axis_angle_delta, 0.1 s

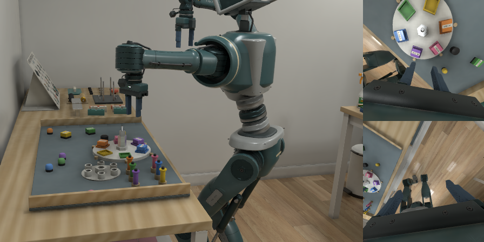R 377 -174 389, 0 0 -100, 0 -100 0, 110. L 367 245 149, 0 -1 -100, 99 -15 0, 41. Base. Camera -536 1522 557, 46 -85 -27, -87 -48 4

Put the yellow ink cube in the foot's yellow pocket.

right position: 0.1 0.0 0.0; rotation: 0.25 0.97 0.04 0.1
left position: 0.1 0.0 -0.1
base: 3.7 -2.8 3.9
